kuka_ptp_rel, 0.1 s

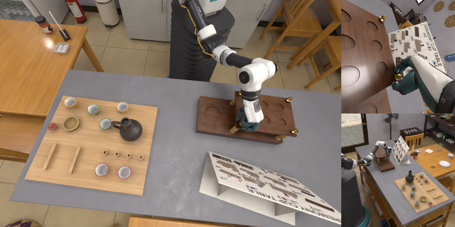R joints 59 -6 63 -10 -81 -13, 700 -209 162, 4 -23 -97, 99 17 0, 32, tips 15 24 124, 24 70 125, 6 71 125, -10 42 60, -22 41 54. Torso joints 348. Base. Camera 783 -604 791, -36 19 -91, 41 91 3

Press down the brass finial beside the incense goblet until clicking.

PTP_REL {A1 0.80, A2 0.44, A3 -0.43, A4 1.19, A5 -0.79, A6 0.23}
GRIP(32.0)
SET_little({little_x 0.7, little_y -1.8, little_z 2.6})
